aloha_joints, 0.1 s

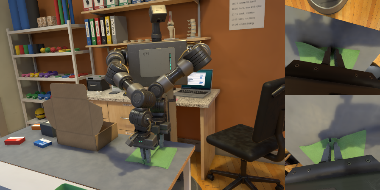R joints 85 -8 -121 43 -66 25 -13, 602 -51 16, -11 4 -99, -37 -93 0, 11. L joints 94 -6 -125 93 -54 0 -13, 460 3 14, 3 -1 -100, 37 93 0, 13. Torso joints 743. Base. Camera 1538 67 546, -96 -12 -24, -10 99 -7
[1.636, -0.098, -2.189, 1.631, -0.934, -0.006, -0.227, 0.12, 1.484, -0.133, -2.117, 0.743, -1.156, 0.438, -0.227, 0.10, 0.743, 0.000, 0.000, 0.000]

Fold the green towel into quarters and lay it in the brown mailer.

[1.655, -0.093, -2.176, 1.652, -0.945, -0.001, -0.214, 0.06, 1.498, -0.133, -2.112, 0.750, -1.172, 0.448, -0.226, 0.05, 0.743, 0.000, 0.000, 0.000]
